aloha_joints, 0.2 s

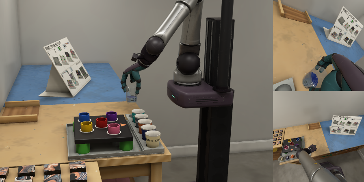R joints -82 13 -40 119 -35 57 113, 378 163 959, 0 0 -100, 65 -76 0, 46, tips 15 14 124, 24 76 125, 6 76 125, -10 42 56, -22 42 51. Torso joints 629. Base. Camera 686 1822 1399, -19 -95 -25, -98 19 1
[-1.438, 0.229, -0.705, 2.079, -0.603, 1.003, 1.970, 0.48, 0.015, 0.014, 0.124, 0.024, 0.076, 0.125, 0.006, 0.076, 0.125, -0.010, 0.042, 0.056, -0.022, 0.042, 0.051, 0.629, 0.000, 0.000, 0.000]

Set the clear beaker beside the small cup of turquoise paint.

[-1.483, 0.342, -0.670, 1.965, -0.515, 1.018, 1.943, 0.33, 0.016, 0.031, 0.122, 0.023, 0.067, 0.124, 0.006, 0.067, 0.123, -0.010, 0.044, 0.055, -0.021, 0.041, 0.052, 0.629, 0.000, 0.000, 0.000]
